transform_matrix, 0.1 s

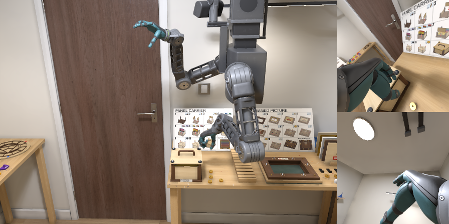R 503 91 834, 53 77 -34, 48 6 88, 96, tips 15 -12 123, 21 106 124, 4 106 125, -13 107 122. L 175 -19 168, 0 -2 -100, -90 44 -1, 28, tips 15 -25 124, 24 -68 125, 6 -69 125, -10 -40 66. Base. Camera 210 1599 992, 11 -93 -35, -99 -11 -3
right matrix: -0.699 0.478 0.531 0.503 0.629 0.060 0.775 0.091 0.338 0.876 -0.343 0.834; gripper: 0.096; thumb: 0.015 -0.012 0.123; index: 0.021 0.106 0.124; middle: 0.004 0.106 0.125; ring: -0.013 0.107 0.122
left matrix: -0.436 -0.900 0.003 0.175 -0.900 0.436 -0.021 -0.019 0.017 -0.012 -1.000 0.168; gripper: 0.028; thumb: 0.015 -0.025 0.124; index: 0.024 -0.068 0.125; middle: 0.006 -0.069 0.125; ring: -0.010 -0.040 0.066
base: 0.000 0.000 0.000

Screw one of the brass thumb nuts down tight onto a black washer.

right matrix: -0.699 0.478 0.532 0.503 0.630 0.060 0.774 0.091 0.338 0.876 -0.343 0.834
left matrix: -0.290 -0.957 0.007 0.165 -0.957 0.289 -0.020 -0.011 0.017 -0.012 -1.000 0.160; index: 0.024 -0.069 0.125
